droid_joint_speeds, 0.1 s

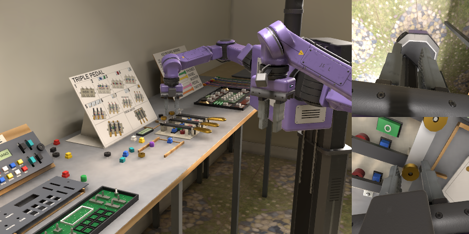R joints 129 87 45 121 57 102 98, 404 -374 68, 0 0 -100, 99 -10 0, 33. L joints 100 103 113 123 1 -163 -44, 308 441 264, 0 0 -100, 61 -79 0, 27. Torso joints 688. Base. Camera 736 1379 597, -19 -94 -30, -98 20 0

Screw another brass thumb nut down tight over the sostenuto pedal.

[0.07, -0.02, -0.06, -0.01, 0.01, 0.01, -2.09, 0.65, 0.00, 0.00, 0.00, 0.00, 0.00, 0.00, 0.00, 0.71, 0.000, 0.000, 0.000, 0.00]
